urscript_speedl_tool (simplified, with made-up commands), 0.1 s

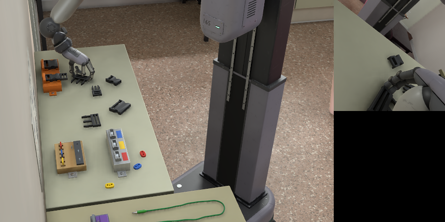R -264 1046 1611, 1 100 0, 95 -1 -30, 48, tips 13 7 104, 20 69 105, 5 68 105, -8 34 55. Base. Camera 1058, 2 59 80, 100 -3 0

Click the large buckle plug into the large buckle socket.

speedl(in_tool([0.000, 0.000, 0.000, 0.00, 0.00, 0.00]), a=5)
rq_move(152)
set_thumb([0.001, -0.017, 0.000])
set_index([0.000, -0.013, 0.000])
set_middle([0.005, 0.021, 0.000])
set_ring([0.000, 0.000, 0.000])
set_base([0.000, 0.000, 0.00])
